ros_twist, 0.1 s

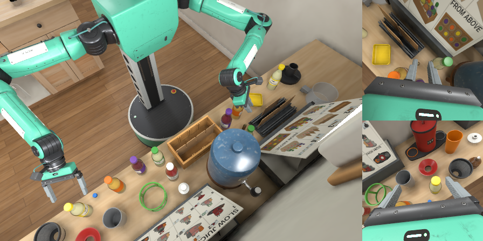R 520 -668 246, 64 -28 -71, -42 -90 -3, 110. L 673 151 227, 45 32 -83, 58 -81 0, 25. Camera 910 -379 1055, -41 26 -88, 61 79 -5

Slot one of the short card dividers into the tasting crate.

right_twist: {linear: {x: 0.000, y: 0.000, z: 0.000}, angular: {x: 0.00, y: 0.00, z: 0.00}}
right_gripper: {position: 0.110}
left_twist: {linear: {x: 0.043, y: 0.073, z: -0.010}, angular: {x: 0.02, y: -0.02, z: 0.74}}
left_gripper: {position: 0.025}
